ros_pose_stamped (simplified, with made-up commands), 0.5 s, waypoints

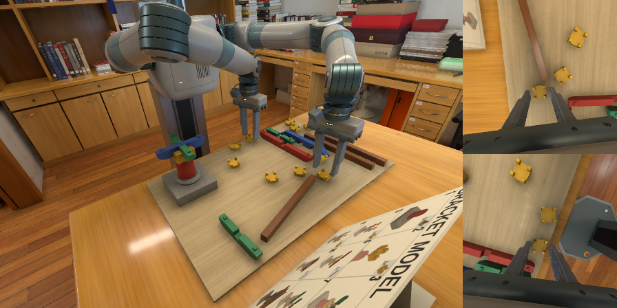R 400 74 785, 0 0 -100, -99 -16 0, 46. L 722 99 796, 0 0 -100, -99 -10 0, 46. Base. Camera 1012 -413 1223, -70 45 -56, 58 81 -7
right_pose: {position: {x: 0.4001, y: 0.0737, z: 0.7850}, orientation: {x: 0.763, y: -0.646, z: 0.001, w: 0.001}}
right_gripper: {position: 0.0463}
left_pose: {position: {x: 0.7223, y: 0.0994, z: 0.7961}, orientation: {x: 0.743, y: -0.670, z: 0.002, w: 0.001}}
left_gripper: {position: 0.0463}
base: {forward: 0.0000, left: 0.0000, turn_left: 0.000}

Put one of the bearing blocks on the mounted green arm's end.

right_pose: {position: {x: 0.3999, y: 0.0733, z: 0.7655}, orientation: {x: 0.763, y: -0.646, z: 0.002, w: 0.001}}
left_pose: {position: {x: 0.7224, y: 0.0995, z: 0.7961}, orientation: {x: 0.743, y: -0.670, z: 0.002, w: 0.001}}
base: {forward: 0.0001, left: 0.0000, turn_left: 0.000}
